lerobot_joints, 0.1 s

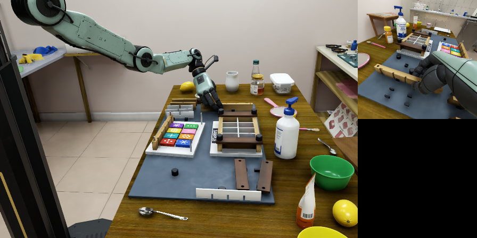R joints -37 50 35 -41 -103 153, 688 250 41, 44 -15 -89, -33 -94 0, 14, tips 19 39 149, 31 72 150, 8 73 150, -14 48 80. Torso joints 574. Base. Camera 306 -961 577, 14 89 -43, 98 -19 -7
{"j1.pos": -37.3, "j2.pos": 49.8, "j3.pos": 34.7, "j4.pos": -41.0, "j5.pos": -103.5, "j6.pos": 153.2, "grip.pos": 12, "thumb_x.pos": 19.2, "thumb_y.pos": 39.3, "thumb_z.pos": 149.1, "index_x.pos": 31.0, "index_y.pos": 72.1, "index_z.pos": 150.3, "middle_x.pos": 8.3, "middle_y.pos": 72.7, "middle_z.pos": 150.3, "ring_x.pos": -13.6, "ring_y.pos": 48.1, "ring_z.pos": 79.7, "t1.pos": 573.5, "forward.pos": 0.0, "left.pos": 0.0, "turn_left.pos": 0.0}

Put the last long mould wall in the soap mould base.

{"j1.pos": -37.3, "j2.pos": 49.9, "j3.pos": 34.6, "j4.pos": -41.0, "j5.pos": -103.4, "j6.pos": 153.2, "grip.pos": 0, "thumb_x.pos": 20.2, "thumb_y.pos": 43.3, "thumb_z.pos": 148.1, "index_x.pos": 30.0, "index_y.pos": 70.1, "index_z.pos": 149.3, "middle_x.pos": 8.3, "middle_y.pos": 70.7, "middle_z.pos": 149.3, "ring_x.pos": -13.6, "ring_y.pos": 48.1, "ring_z.pos": 79.8, "t1.pos": 573.5, "forward.pos": 0.1, "left.pos": 0.0, "turn_left.pos": 0.0}
